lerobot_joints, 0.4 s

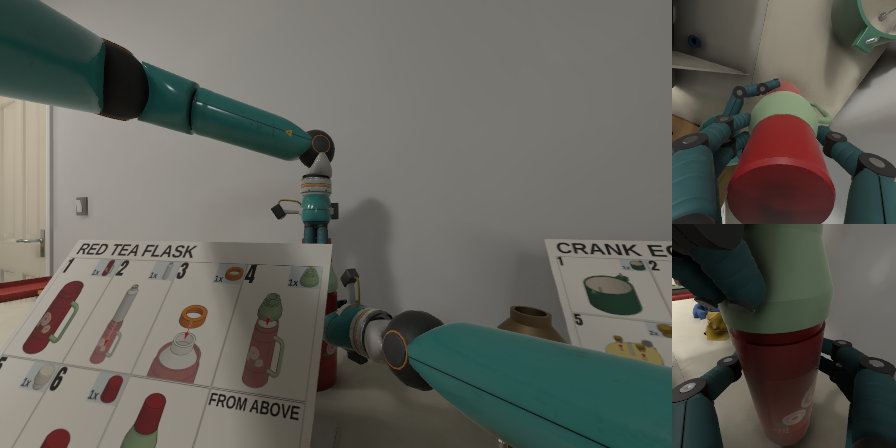R joints 74 -5 -71 53 73 -3 77, 480 366 117, 31 93 -20, 95 -31 1, 70, tips 0 -47 145, 12 40 146, -12 40 146. L joints 108 81 -102 92 -70 78 72, 478 369 198, 0 -1 -100, 72 70 -1, 68, tips 0 43 145, 12 -43 147, -12 -43 146. Torso joints 483. Base. Head 41 0. Camera 176 59 291, 75 66 0, 66 -75 0
{"right_j1.pos": 74.4, "right_j2.pos": -4.6, "right_j3.pos": -70.9, "right_j4.pos": 53.2, "right_j5.pos": 73.0, "right_j6.pos": -2.9, "right_j7.pos": 77.4, "right_grip.pos": 56, "right_thumb_x.pos": 0.0, "right_thumb_y.pos": -47.4, "right_thumb_z.pos": 145.2, "right_index_x.pos": 11.5, "right_index_y.pos": 39.6, "right_index_z.pos": 145.7, "right_middle_x.pos": -11.5, "right_middle_y.pos": 40.2, "right_middle_z.pos": 145.9, "left_j1.pos": 107.8, "left_j2.pos": 81.1, "left_j3.pos": -101.9, "left_j4.pos": 92.1, "left_j5.pos": -70.1, "left_j6.pos": 78.4, "left_j7.pos": 72.2, "left_grip.pos": 54, "left_thumb_x.pos": 0.0, "left_thumb_y.pos": 42.8, "left_thumb_z.pos": 145.3, "left_index_x.pos": 11.5, "left_index_y.pos": -42.7, "left_index_z.pos": 146.6, "left_middle_x.pos": -11.5, "left_middle_y.pos": -42.6, "left_middle_z.pos": 146.5, "t1.pos": 482.5, "forward.pos": 0.0, "left.pos": 0.0, "turn_left.pos": 0.0, "pan.pos": 41.0, "tilt.pos": 0.1}

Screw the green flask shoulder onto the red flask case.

{"right_j1.pos": 74.7, "right_j2.pos": -4.5, "right_j3.pos": -71.4, "right_j4.pos": 53.0, "right_j5.pos": 73.5, "right_j6.pos": -2.7, "right_j7.pos": 77.5, "right_grip.pos": 44, "right_thumb_x.pos": 0.0, "right_thumb_y.pos": -15.3, "right_thumb_z.pos": 140.2, "right_index_x.pos": 11.5, "right_index_y.pos": 14.8, "right_index_z.pos": 140.1, "right_middle_x.pos": -11.5, "right_middle_y.pos": 15.3, "right_middle_z.pos": 140.4, "left_j1.pos": 105.6, "left_j2.pos": 81.3, "left_j3.pos": -99.1, "left_j4.pos": 92.4, "left_j5.pos": -71.3, "left_j6.pos": 79.3, "left_j7.pos": 22.3, "left_grip.pos": 43, "left_thumb_x.pos": 0.0, "left_thumb_y.pos": 12.7, "left_thumb_z.pos": 138.6, "left_index_x.pos": 11.5, "left_index_y.pos": -18.6, "left_index_z.pos": 142.8, "left_middle_x.pos": -11.5, "left_middle_y.pos": -18.0, "left_middle_z.pos": 142.5, "t1.pos": 482.1, "forward.pos": -0.2, "left.pos": 0.0, "turn_left.pos": 0.0, "pan.pos": 41.0, "tilt.pos": 0.0}
